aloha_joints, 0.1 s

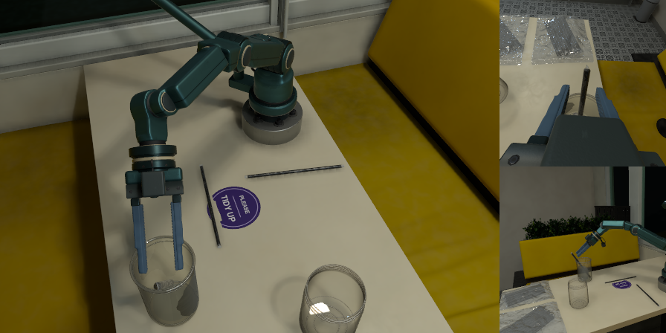R joints -1 52 36 32 52 -46, 535 70 186, 64 42 -64, 58 -82 4, 40. Camera 795 354 789, -60 -31 -74, -46 89 0
[-0.018, 0.906, 0.630, 0.550, 0.899, -0.805, 0.50]

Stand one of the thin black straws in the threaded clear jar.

[-0.047, 0.726, 0.805, 0.363, 1.030, -0.688, 0.50]
